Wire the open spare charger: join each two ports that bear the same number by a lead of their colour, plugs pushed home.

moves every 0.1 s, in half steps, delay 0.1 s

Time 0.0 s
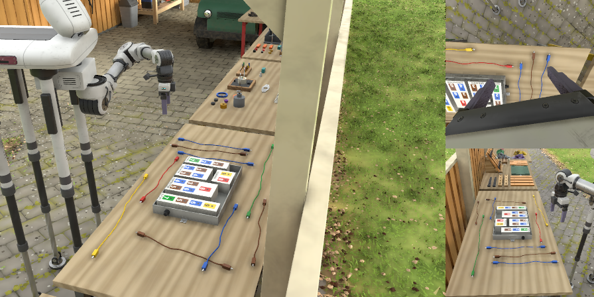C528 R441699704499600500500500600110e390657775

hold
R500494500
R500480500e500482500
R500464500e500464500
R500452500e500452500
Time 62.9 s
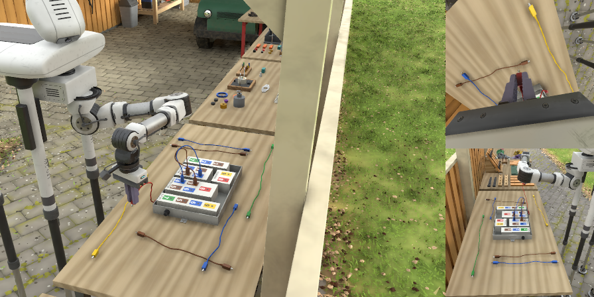C528 R435714547503600505416500554012e464661628

R586518583524486485500e487454552
R583520586522488486500e491478550
R581522587522488489500
R581524587522488489500
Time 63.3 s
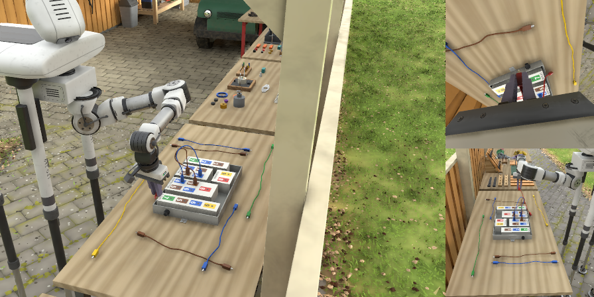C528 R452717564512597523411500546012e462654638

R581524587522488489500
R579522588522488489500
R578522586523488491500
R578522586523490491500
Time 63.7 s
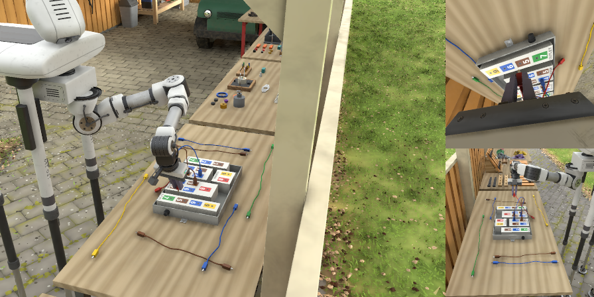C528 R468722581516591538408500538012e460653647

R578522586523490491500
R577522584521488492500
R565530573519490493500
R551538558516492495500
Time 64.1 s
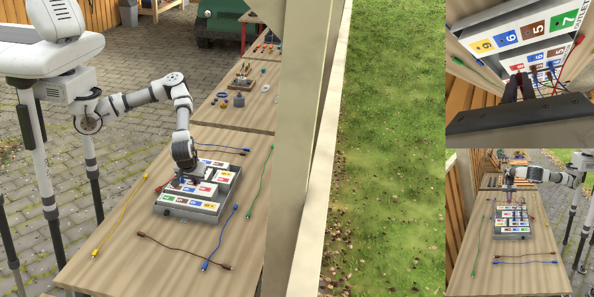C528 R484727599517583553405500531012e459652652

R529542532510496497500
R513536511
R503522501
hold
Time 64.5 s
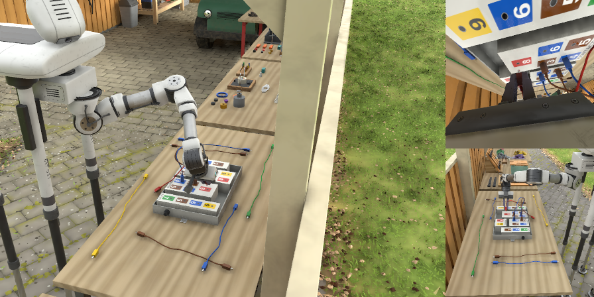C528 R491735607517579560404500527012e460656653

hold
hold
hold
R499508503
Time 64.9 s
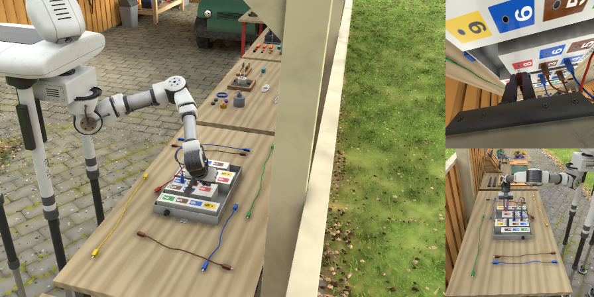C528 R491736607517579559404500527012e460656653

R501524509502500499500
R502532511
R501526506
R500518500
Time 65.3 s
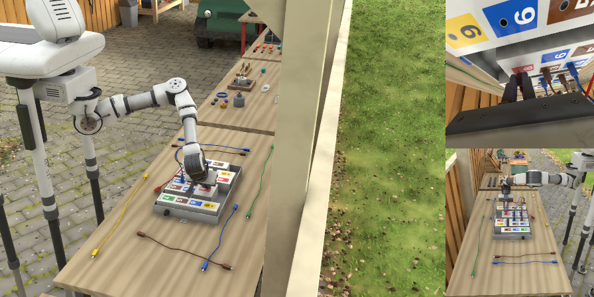C528 R491740608517578560404500527012e461658653

R500516500
R500518500
R500520500
R501520502
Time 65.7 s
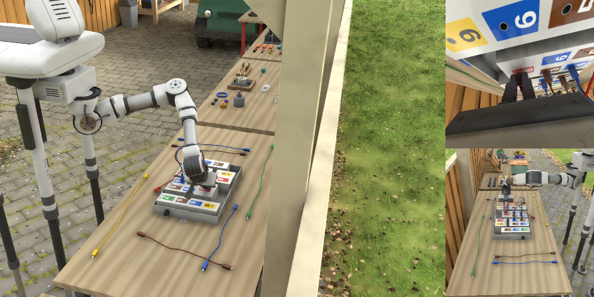C528 R491741608518577561404501527012e461659652

R500518500
R500518500
R500520500
R500522500
hold
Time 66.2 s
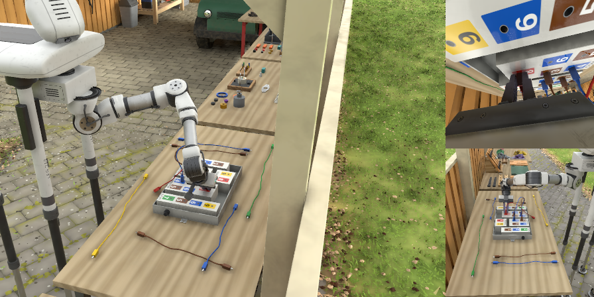C528 R491741608518577561404501527012e461660652

hold
R500502500498500501500
R500502500497500502514
hold
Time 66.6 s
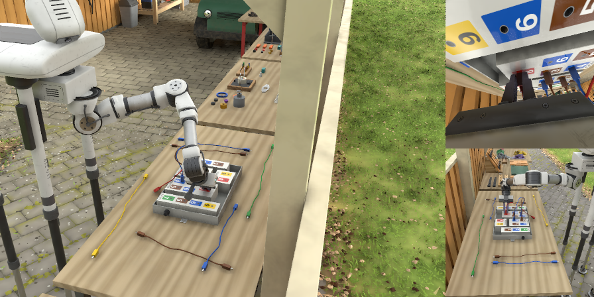C528 R491741608518577561404500527012e461659652

hold
R500502500
hold
hold
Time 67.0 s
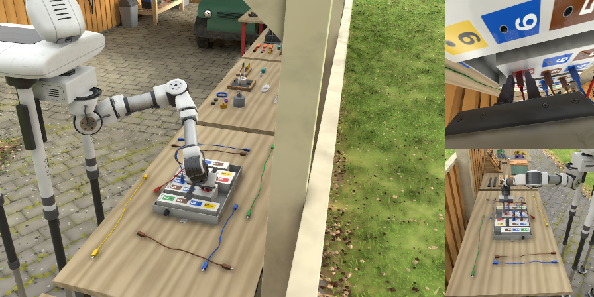C528 R491742608517578560404500527026e461659652

R499496498
R497488490
R492476479
R474462465495500503500
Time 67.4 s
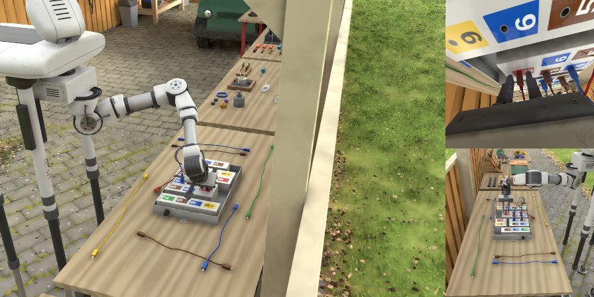C528 R491740607517578560404500527026e461659652

R452456459487498506500
R427474465476494510500
R410496475469492514500
R402510485465492516500
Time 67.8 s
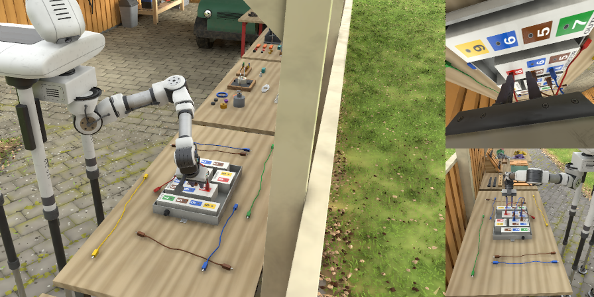C528 R480734600512585551403499525026e460656653

R403510487463492516500
R408510491463490516500e479536576
R411510493463490516500
R416510497462490514500
